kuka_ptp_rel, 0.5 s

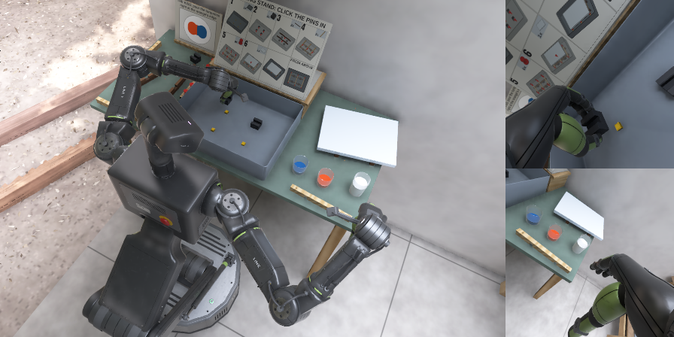R joints 94 125 -48 101 111 -100 -16, 155 -569 1008, 0 0 -100, 100 0 0, 96, tips 15 -12 123, 21 106 124, 4 106 125, -13 107 122, -28 104 102. L joints 111 22 -98 102 70 -91 74, 506 66 894, 1 25 -97, -100 2 0, 30, tips 15 -23 124, 23 -68 125, 5 -68 125, -10 -43 56, -22 -42 51. Torso joints 237. Base. Camera -415 -462 2002, 51 21 -84, 46 -89 6

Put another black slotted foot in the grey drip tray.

L: PTP_REL {A1 -1.65, A2 -0.34, A3 -1.02, A4 0.65, A5 -1.85, A6 0.24, A7 2.01}
L: GRIP(14.9)
L: SET_thumb({thumb_x -1.1, thumb_y 3.8, thumb_z 3.0})
L: SET_index({index_x 0.1, index_y -1.9, index_z 1.9})
L: SET_middle({middle_x 0.8, middle_y -1.6, middle_z 0.7})
